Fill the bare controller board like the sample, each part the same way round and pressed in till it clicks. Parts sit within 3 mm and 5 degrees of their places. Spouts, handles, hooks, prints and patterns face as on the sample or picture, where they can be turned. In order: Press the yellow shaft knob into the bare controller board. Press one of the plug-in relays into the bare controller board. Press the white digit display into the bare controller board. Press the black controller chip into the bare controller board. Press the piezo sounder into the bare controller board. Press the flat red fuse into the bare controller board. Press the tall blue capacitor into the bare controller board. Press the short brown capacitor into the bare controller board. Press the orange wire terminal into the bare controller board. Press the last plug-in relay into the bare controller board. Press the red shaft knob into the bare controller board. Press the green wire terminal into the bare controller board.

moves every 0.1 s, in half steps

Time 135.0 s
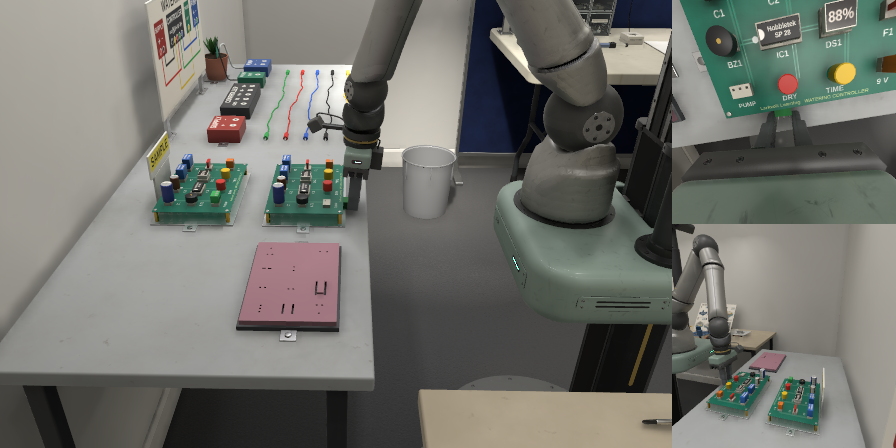C530 R508641500492600501512500599021e544504467

R517494495
R512484493500502500500
R505472487500506500500
R498466468499518498500
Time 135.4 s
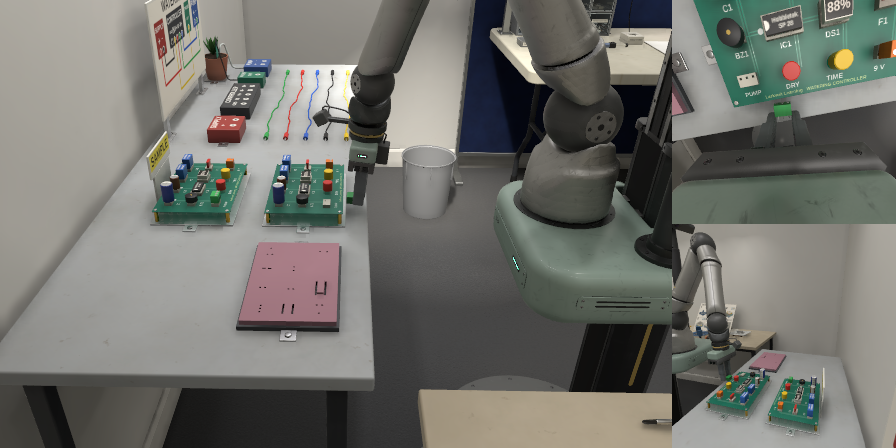C530 R511637497492600501516500599021e548501465

R490466450499532498500
R479476433499548498500
R474488422499560498500
R471496415499564498500e505520407
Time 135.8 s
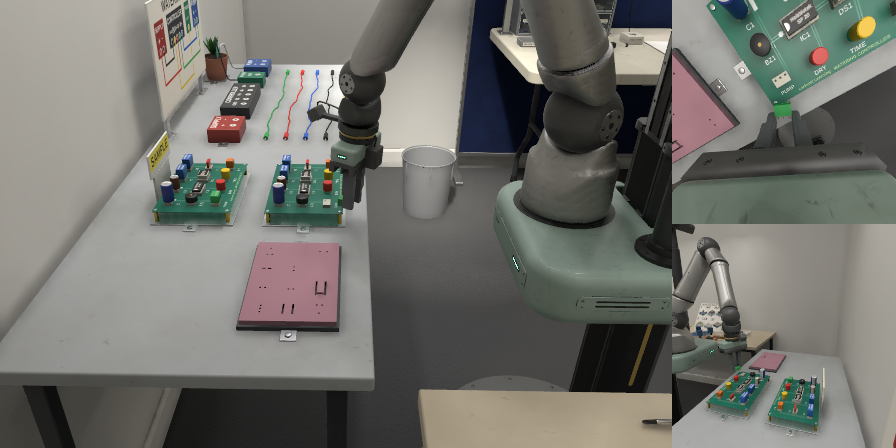C530 R506632482494600503551500586021e553501450

R471500415500566500500
R470506413500566500500
R471512415500566500500
R472518418500562500500
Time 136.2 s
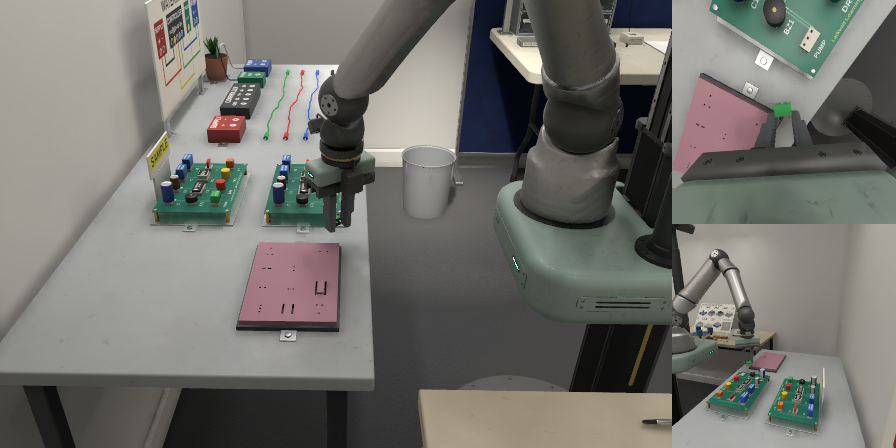C530 R499634463497600506586500551021e554508429

R475522424501558502500
R480522441501544502500
R486520462501528502500
R493512483500516500500
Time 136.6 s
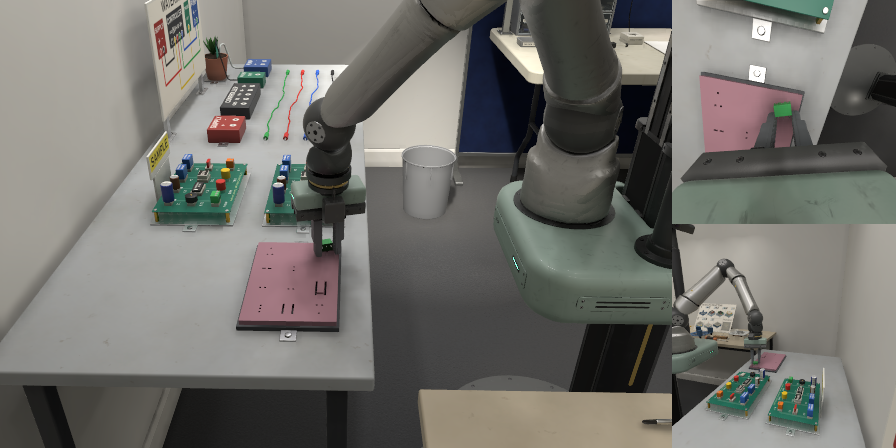C530 R496639452498600508597500524021e553516416

R498504494
hold
hold
R500500500500500500510
hold
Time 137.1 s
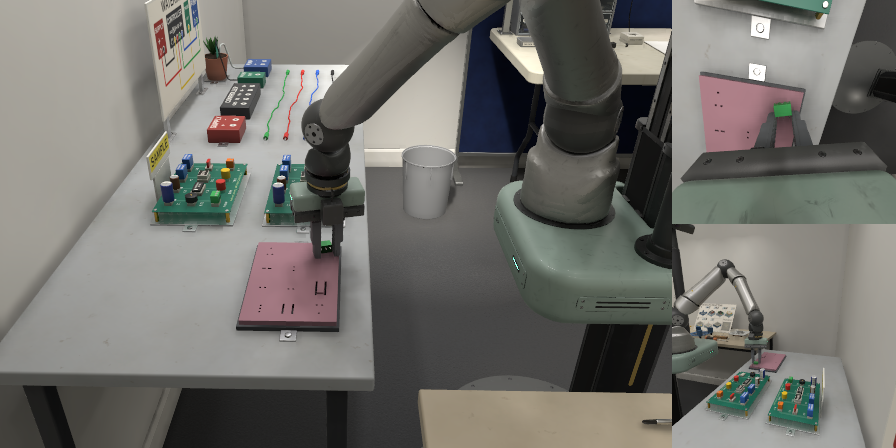C530 R496639452498600508597500523023e553517415

hold
hold
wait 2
R501500502490498498500
R499498503478498494500e472488542
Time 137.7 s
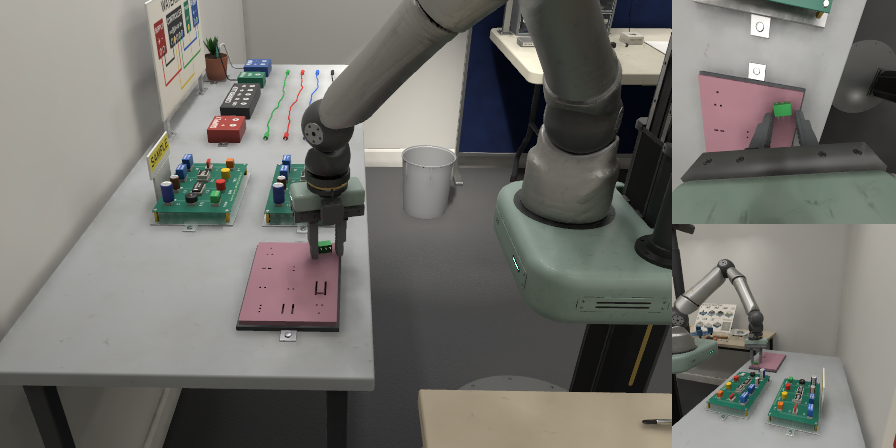C530 R496639452499600505597500523031e552516417

R499496507468498490500
R498496505460498488500
R497494508457498490500
R496494506457498490500
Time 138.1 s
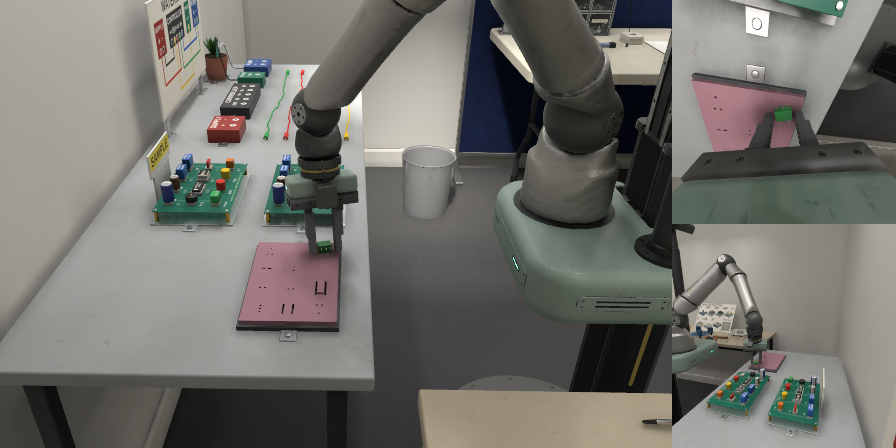C530 R495638453507597478597499525031e542514432

R499496507456498488500
R499498507456498488500
R499498507457498490500e444534558
R499500507459498491500
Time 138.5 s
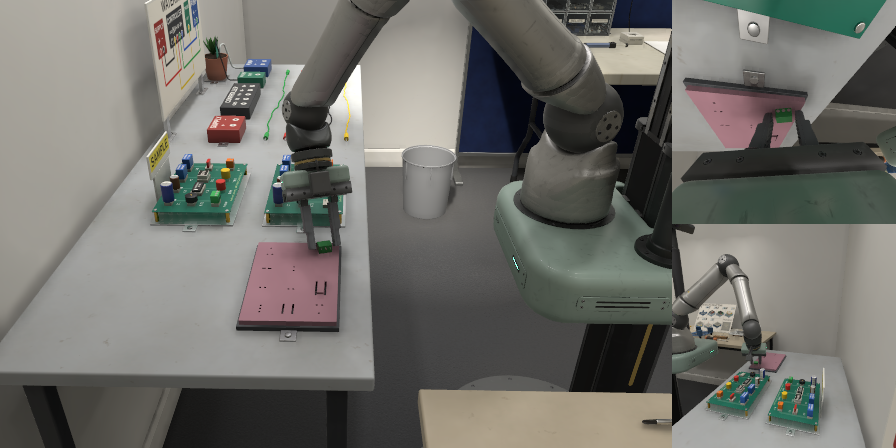C530 R495637455515584448596499527031e530519446

R500500504466498490500
R500500504474498494500
R499500503485500495500
R500500500495500498500
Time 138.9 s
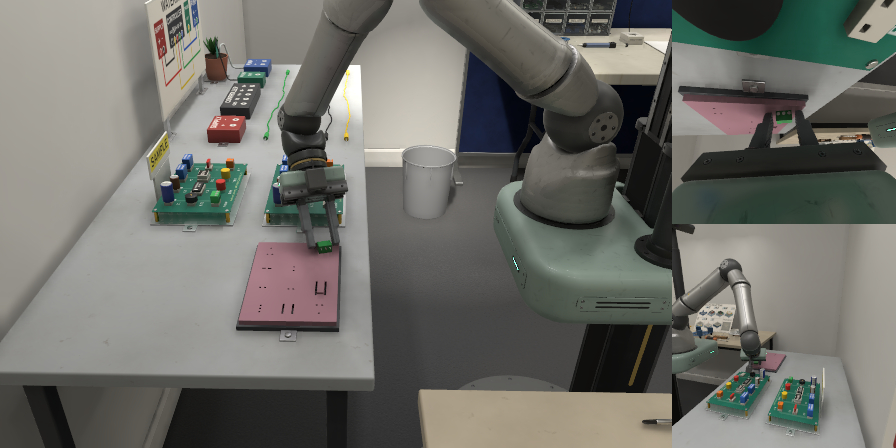C530 R494637456520571432596500527031e523525455

hold
R500500500
R501500502500500500469
hold
